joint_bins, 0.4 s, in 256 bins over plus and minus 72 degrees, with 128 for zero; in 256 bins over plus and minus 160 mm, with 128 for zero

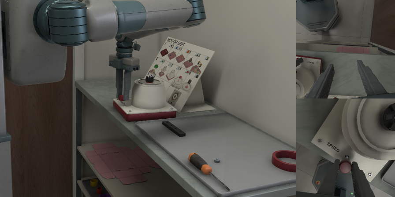R joints 96 4 -109 108 -90 70 91, 464 78 79, 0 0 -100, 20 -98 0, 29. L joints 138 61 -124 129 112 -83 61, 439 325 297, 1 -1 -100, -1 100 -1, 56. Torso joints 766. Base. Camera -430 -1273 554, 58 76 -28, 81 -59 5

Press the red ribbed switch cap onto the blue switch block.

127 128 128 125 128 128 125 35 128 128 128 128 128 128 128 111 128 128 128 128
